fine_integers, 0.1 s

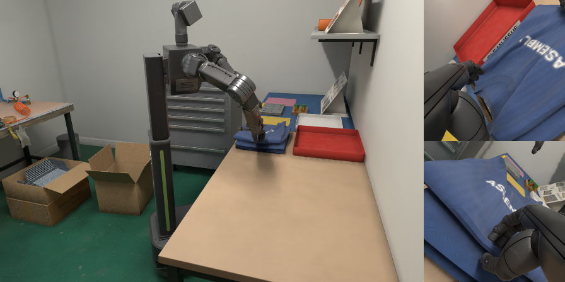R 400 -206 850, 10 16 -98, 54 82 19, 19, tips 14 30 102, 18 62 105, 3 63 105, -11 59 103, -23 60 92. L 466 74 957, 0 0 -100, -75 66 -1, 81, tips 12 31 89, 17 -110 89, 3 -110 91, -10 -111 88, -26 -106 69. Base. Camera -236 -1684 1496, 23 90 -37, 97 -26 -2
39997,-20594,85017,8784,29476,2875,1944,1383,3049,10206,1759,6159,10528,296,6348,10546,-1065,5871,10264,-2346,5989,9195,46605,7357,95667,-12997,28570,-75,8060,1242,3088,8866,1734,-11015,8941,313,-11049,9111,-1042,-11095,8793,-2600,-10559,6927,0,0,0

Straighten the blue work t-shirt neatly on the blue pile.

39739,-21103,84673,8734,29315,3407,2013,1281,2546,10406,1755,5689,10538,296,5825,10528,-1065,5384,10261,-2343,5512,9195,46642,7345,95655,-12994,28566,-61,8047,1207,3050,8921,1727,-11012,8946,354,-11015,9100,-1043,-11091,8799,-2593,-10562,6934,4,-7,-3
